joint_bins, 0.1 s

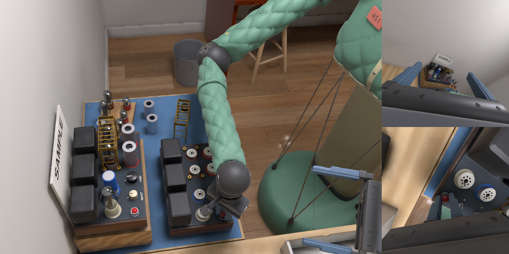R joints 56 10 -73 88 -125 97 -137, 732 158 72, 0 0 -100, 45 -89 0, 19. L joints -33 99 30 123 7 4 -69, 735 369 518, 74 -66 -12, -58 -71 40, 110. Torso joints 784. Base. Camera 1064 508 1061, -31 -54 -78, -89 45 4

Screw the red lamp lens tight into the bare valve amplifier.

124 127 133 128 123 132 163 30 128 128 128 128 128 128 128 255 128 128 128 128
